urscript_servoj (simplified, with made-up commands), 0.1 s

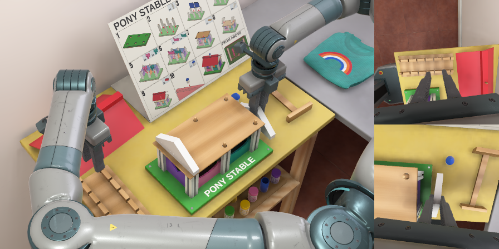R joints 82 36 -92 119 -99 87 -89, 506 -137 802, 0 0 -100, -14 -99 0, 17. L joints 98 50 -97 95 95 -88 -45, 634 333 905, 0 0 -100, 100 1 0, 33. Torso joints 620. Base. Camera -26 666 1908, 45 -44 -78, -70 -71 0
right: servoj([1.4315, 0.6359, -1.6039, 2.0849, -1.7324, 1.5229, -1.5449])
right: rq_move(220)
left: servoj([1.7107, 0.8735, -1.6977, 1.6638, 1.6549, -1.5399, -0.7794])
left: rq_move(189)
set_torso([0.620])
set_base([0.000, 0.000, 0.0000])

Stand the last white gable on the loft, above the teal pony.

right: servoj([1.5401, 0.6264, -1.5352, 2.0981, -1.5897, 1.5968, -1.5637])
right: rq_move(254)
left: servoj([1.6750, 0.7030, -1.7075, 1.4166, 1.6499, -1.5019, -0.8567])
set_base([0.000, 0.000, -0.0002])
